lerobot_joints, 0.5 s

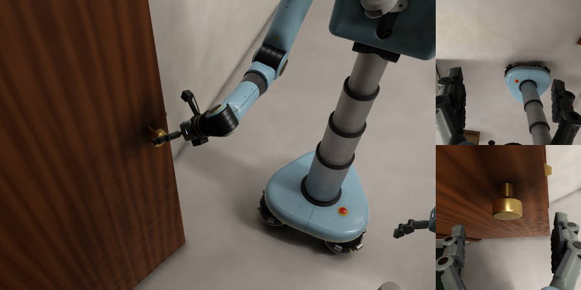R joints 29 7 75 -43 -98 -74, 525 -467 1016, -1 -75 -67, -89 31 -34, 104. L joints 54 0 62 0 -115 0, 615 241 1106, 0 0 -100, 0 -100 0, 104. Torso joints 607. Camera 1131 -19 1934, -55 -26 -79, -43 90 0
{"right_j1.pos": 28.9, "right_j2.pos": 6.9, "right_j3.pos": 74.6, "right_j4.pos": -42.5, "right_j5.pos": -97.8, "right_j6.pos": -74.1, "right_grip.pos": 100, "left_j1.pos": 53.5, "left_j2.pos": 0.0, "left_j3.pos": 61.7, "left_j4.pos": 0.0, "left_j5.pos": -115.0, "left_j6.pos": 0.0, "left_grip.pos": 100, "t1.pos": 607.0}

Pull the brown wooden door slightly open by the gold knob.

{"right_j1.pos": 30.1, "right_j2.pos": 2.4, "right_j3.pos": 79.0, "right_j4.pos": -47.8, "right_j5.pos": -102.7, "right_j6.pos": -77.5, "right_grip.pos": 100, "left_j1.pos": 53.5, "left_j2.pos": 0.0, "left_j3.pos": 61.8, "left_j4.pos": 0.0, "left_j5.pos": -115.0, "left_j6.pos": 0.0, "left_grip.pos": 100, "t1.pos": 607.0}
